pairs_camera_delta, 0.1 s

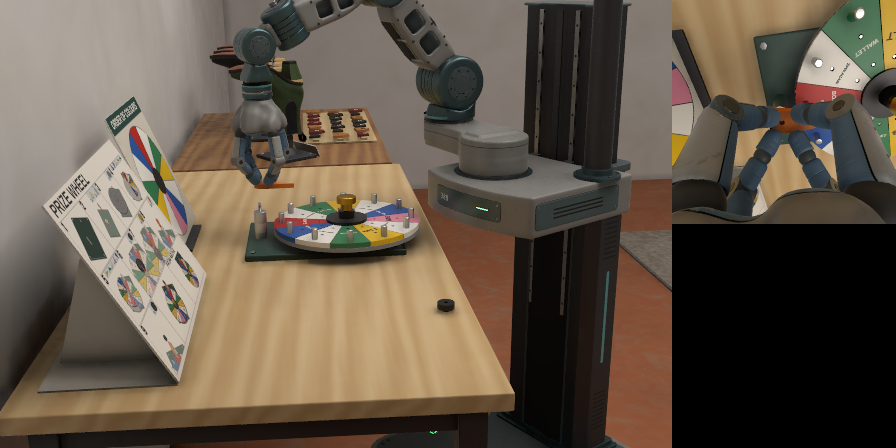R -149 -96 1695, 3 95 30, 65 21 -73, 20, tips 0 -19 154, 23 0 156, 0 20 155, -16 0 154. Base. Camera 552, -3 -95 -30

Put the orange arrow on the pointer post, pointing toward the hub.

position x=-3 y=-2 z=-15 rotation rx=-0.3 ry=-9.5 rz=-3.0 grip=-15 thumb thumb_x=+0 thumb_y=+5 thumb_z=-2 index index_x=-16 index_y=+0 index_z=-7 middle middle_x=+0 middle_y=-14 middle_z=-7 ring ring_x=+10 ring_y=+0 ring_z=-6 | base forward=+0 left=+0 turn_left=+0.0
